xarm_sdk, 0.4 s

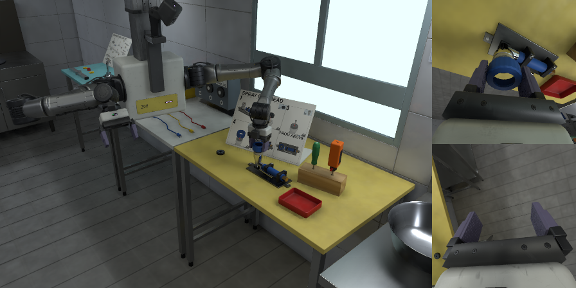R 497 -278 320, 64 4 -77, 5 -100 0, 94. L 472 336 123, 0 0 -100, 91 42 0, 57. Base. Camera 1659 -509 884, -79 41 -46, 47 88 -1
right.set_servo_cartesian([497.4, -278.2, 320.1, -179.9, -39.8, 3.0])
right.set_gripper_position(850)
left.set_servo_cartesian([471.9, 336.2, 123.2, -179.9, 0.3, 115.1])
left.set_gripper_position(517)
base.move(0.0, 0.0, 0.0)

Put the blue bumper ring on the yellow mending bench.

right.set_servo_cartesian([497.5, -278.5, 320.3, -179.9, -39.8, 3.0])
left.set_servo_cartesian([525.6, 272.9, 129.0, -179.9, 0.3, 92.8])
left.set_gripper_position(417)
base.move(0.0, -0.3, 0.0)
